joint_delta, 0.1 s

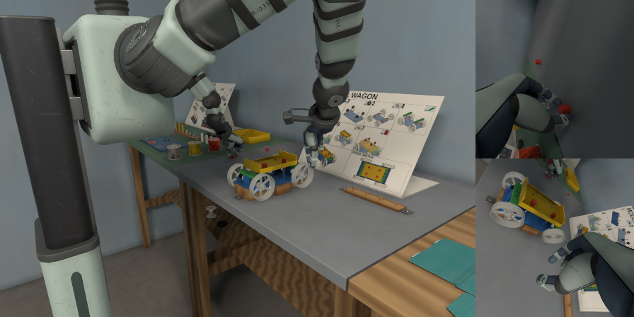R joints 141 47 12 125 7 -6 -84, 422 -199 142, 0 1 -100, 55 84 0, 13, tips 12 21 105, 13 57 105, 5 37 62, -9 34 55. L joints 107 35 25 99 28 37 -41, 536 348 16, 3 37 -93, -100 0 -3, 8, tips 12 -25 104, 13 -54 105, 5 -36 62, -9 -34 55. Torso joints 757. Base. Camera -120 -728 374, 51 81 -28, 84 -54 -4

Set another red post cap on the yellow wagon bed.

R500500500500500500500499t500500500i500499500m500500500r500500500 L500500500500500500500494t500496500i500505500m500500500r500500500 B500500500
